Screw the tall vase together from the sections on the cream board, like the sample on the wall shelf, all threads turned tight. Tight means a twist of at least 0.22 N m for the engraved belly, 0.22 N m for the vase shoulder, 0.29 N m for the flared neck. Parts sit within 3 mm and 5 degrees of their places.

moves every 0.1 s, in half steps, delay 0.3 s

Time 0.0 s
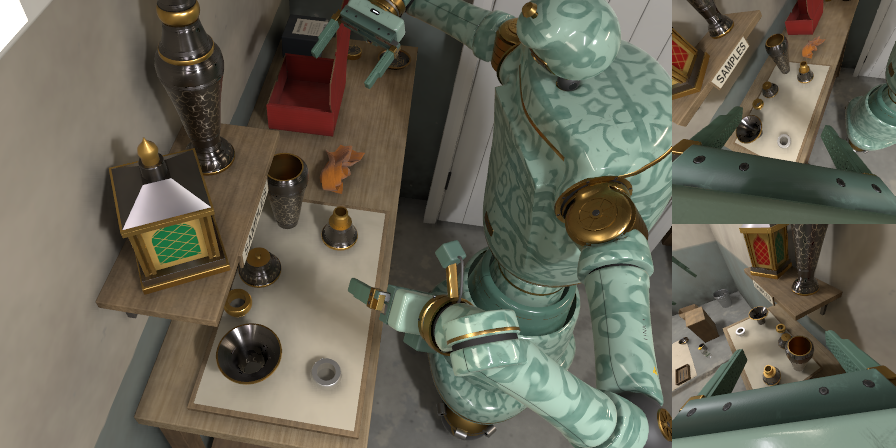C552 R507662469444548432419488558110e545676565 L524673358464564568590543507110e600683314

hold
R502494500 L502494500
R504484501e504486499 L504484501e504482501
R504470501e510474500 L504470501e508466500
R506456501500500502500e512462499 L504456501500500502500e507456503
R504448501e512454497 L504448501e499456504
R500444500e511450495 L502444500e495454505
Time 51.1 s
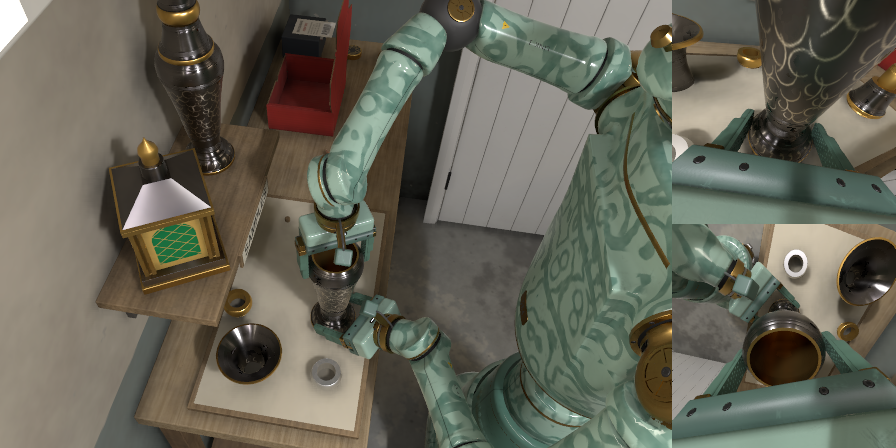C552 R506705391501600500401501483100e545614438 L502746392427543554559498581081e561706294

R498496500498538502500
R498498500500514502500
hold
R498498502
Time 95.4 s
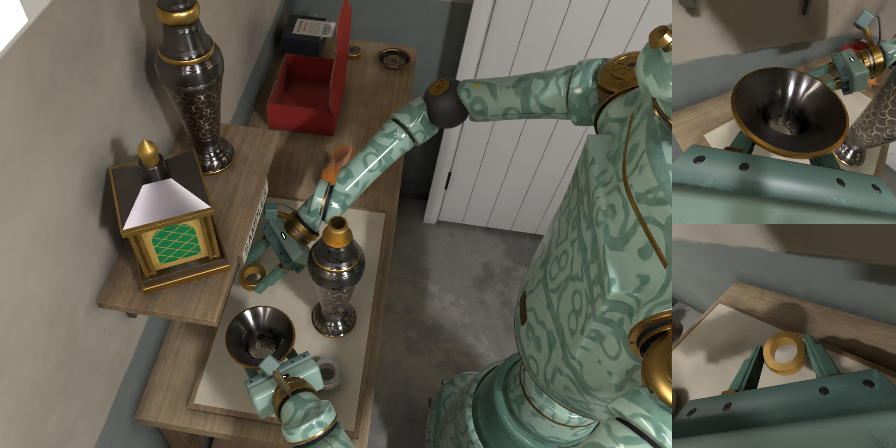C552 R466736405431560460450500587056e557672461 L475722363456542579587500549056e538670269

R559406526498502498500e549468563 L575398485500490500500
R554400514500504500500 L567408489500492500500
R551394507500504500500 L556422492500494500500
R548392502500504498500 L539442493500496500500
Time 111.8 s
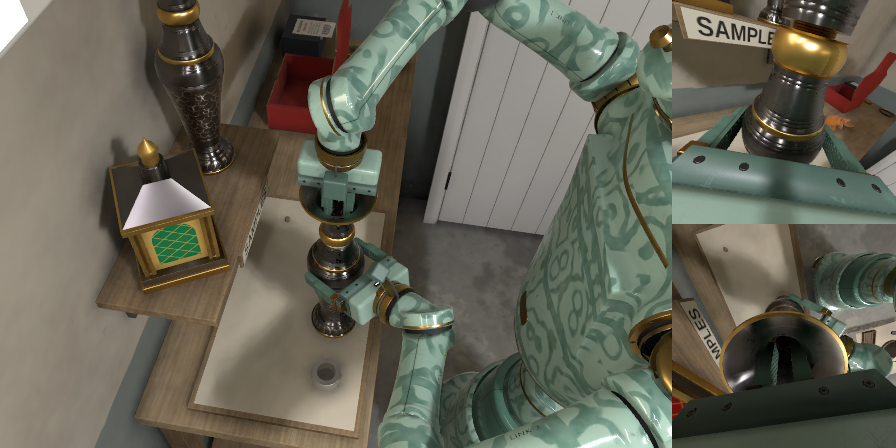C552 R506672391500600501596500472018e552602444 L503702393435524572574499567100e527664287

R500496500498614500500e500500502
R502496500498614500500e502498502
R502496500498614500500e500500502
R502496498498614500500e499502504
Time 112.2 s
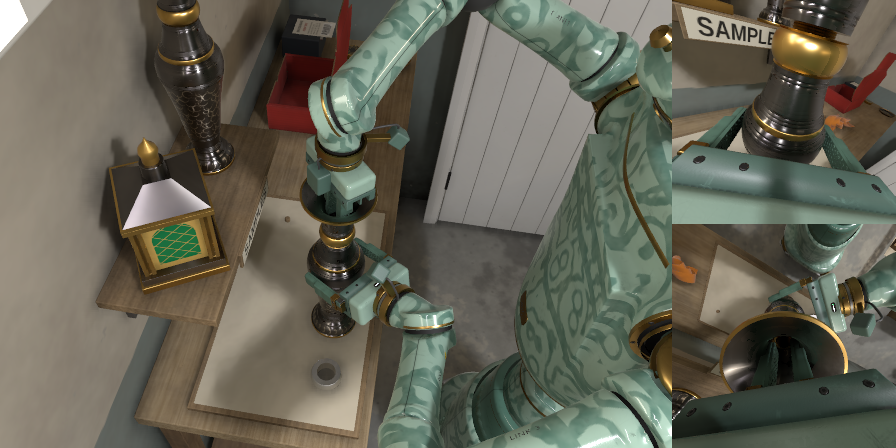C552 R506672391500600501534501406018e552602444 L503702393435524572574499567100e527664287

R502496498498614500500e500500502
R502496498498614500500e500500502
R502496498498614500500e503492497
R502496498498614500500
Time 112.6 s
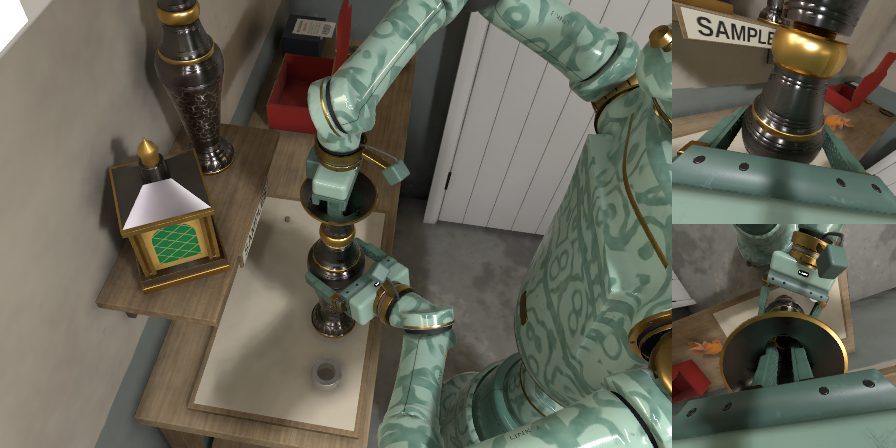C552 R506672391500600501463501407018e552602444 L503702393435524572574499567100e527664286

R502496498498612502500
R501496496498604502500
R499496496498590502500 L500500500500500500500
R500496498498554502500
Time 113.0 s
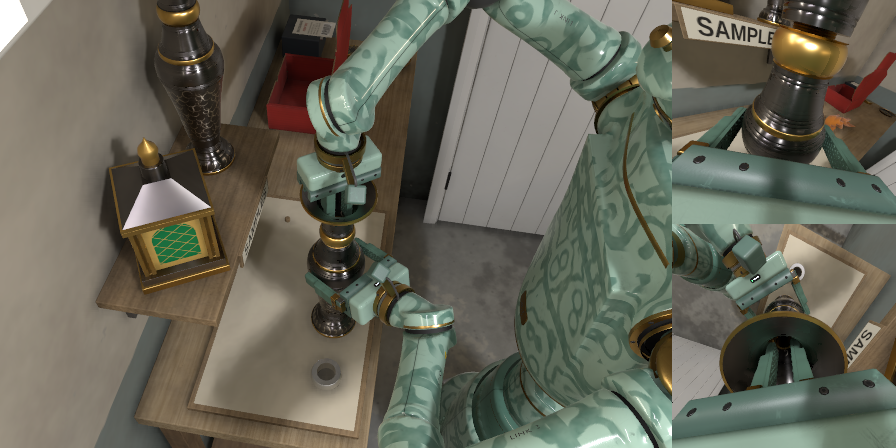C552 R506672391501600501403501475018e553598441 L503702393435524572574499567100e527664286

R500496498498520502500
hold
hold
R500496498498498502491
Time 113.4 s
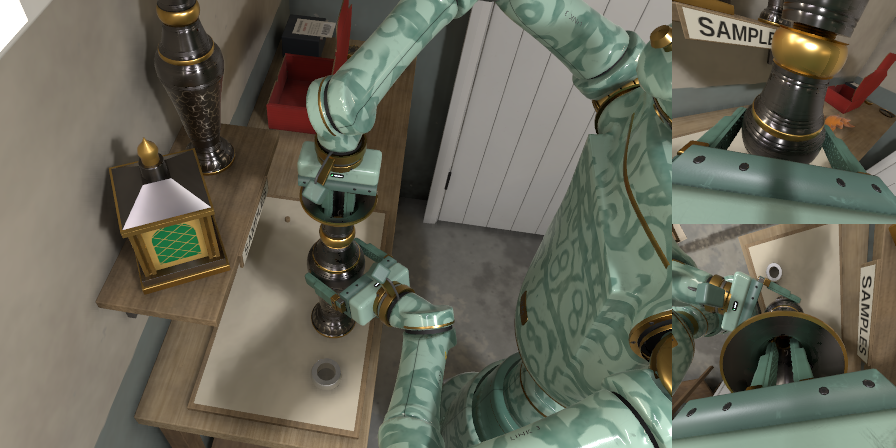C552 R506672391501600501402501518018e555594438 L503702393435524572574499567100e527664286

hold
R502498500500498500497
R502500500
R500500500500494500503
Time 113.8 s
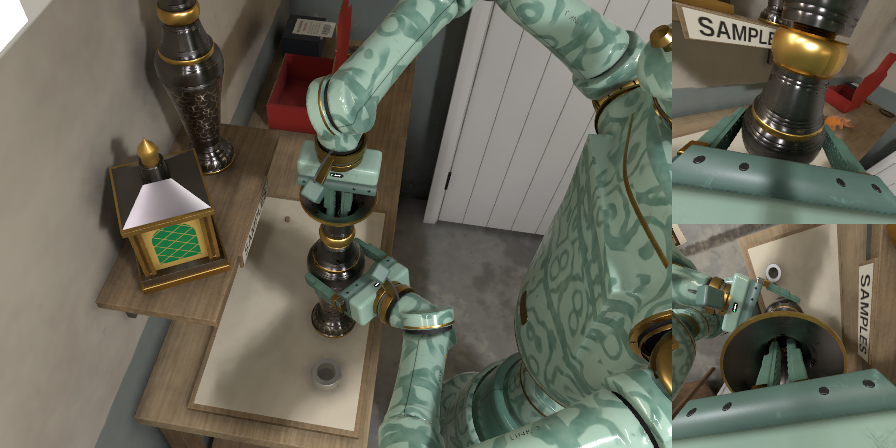C552 R506671390500600500402500518009e555594438 L503702393435524572574499567100e527664286

R500500500500462502500
R500500500500428500500
R500500502500404500500
R500500502500392500500
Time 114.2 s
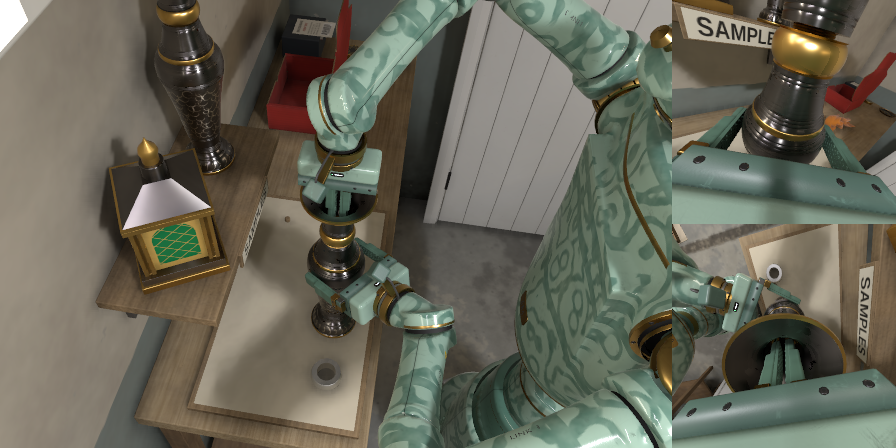C552 R506671390500600500401500513006e555594438 L503702393435524572574499567100e527664287

R502500502500388500500
R502500500500386500500
R500500500500388500500
R500500500500386500500
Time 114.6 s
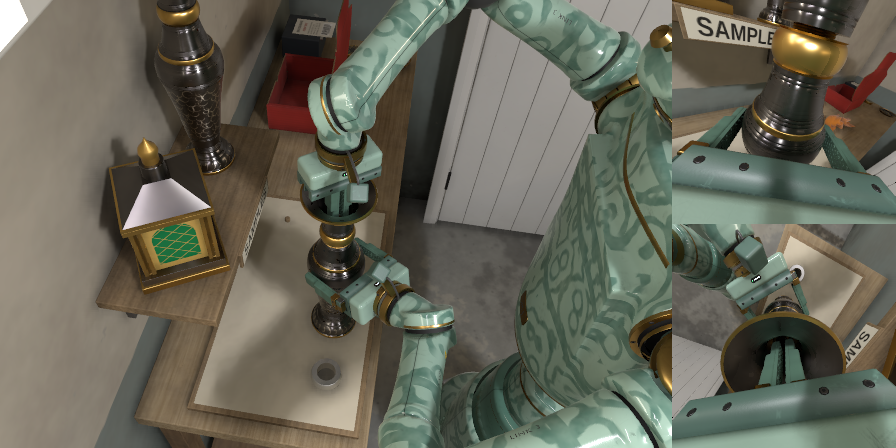C552 R506671390500600500417500444006e552601444 L503702393435524572574499567100e527664287

R500500500500388500500
R502500500500388502500
R502500500502388502500
R500500500502386500500
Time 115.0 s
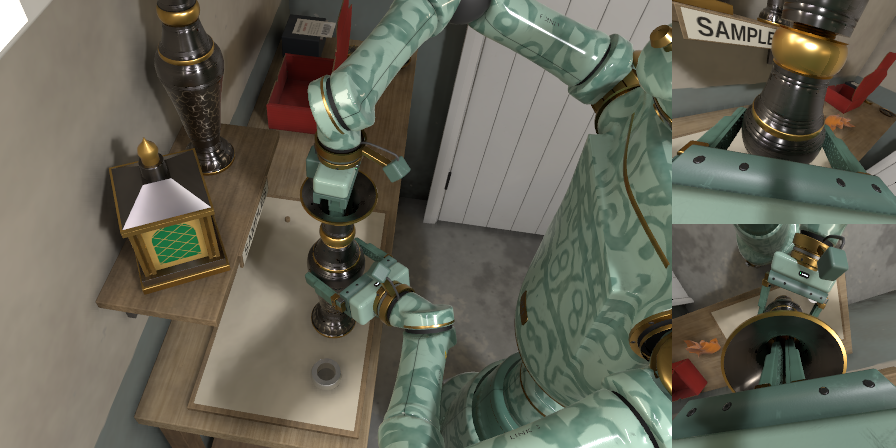C552 R506671390500600500496500400006e548612449 L503702393435524572574499567100e527664287

R500502500500386500500
R502502500500386500500
R502500500500386500500
R500500498500386500500
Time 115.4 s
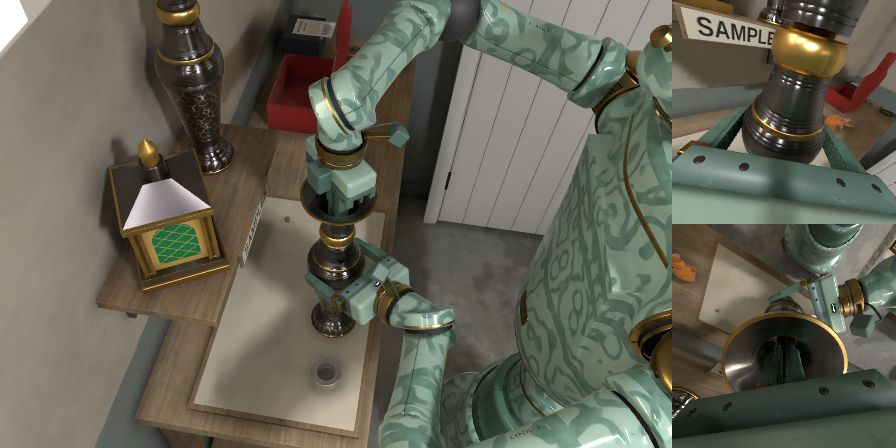C552 R506671390500600500571500429006e546621450 L503702393435524572574499567100e527664287

R500500500500388500500
R502500500500388500500
R502500500500388500500
R502500500500388502500
